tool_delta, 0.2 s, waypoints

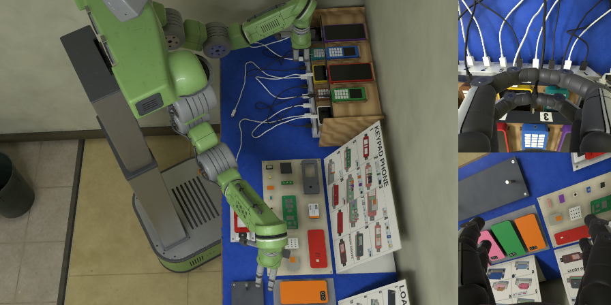R 26 1521 429, 0 100 0, 29 0 96, 126, tips 18 -74 147, 18 74 147, -18 74 147, -18 -74 147. L 159 1556 1204, 1 100 0, -4 0 100, 0, tips 18 11 130, 18 -1 130, -18 -9 131, -18 10 130. Base. Camera 2527, -6 88 46, 100 6 0

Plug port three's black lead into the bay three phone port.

R500500500500500500500i500500500m500500500r500500500 L469499504500496500500t500491494i500515489m500517489r500482489 B500500500
